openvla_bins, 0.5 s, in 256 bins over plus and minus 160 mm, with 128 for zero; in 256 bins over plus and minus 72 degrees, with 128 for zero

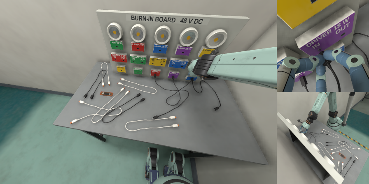R 337 -136 557, 35 -19 92, 36 93 6, 3, tips 0 -5 142, 13 2 145, -11 1 144. Base. Head 10 54. Camera 1323, 0 -59 -80

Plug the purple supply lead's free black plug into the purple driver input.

130 123 134 128 128 128 32 128 128 128 128 128 128 128 128 128 128 128 128 128 128
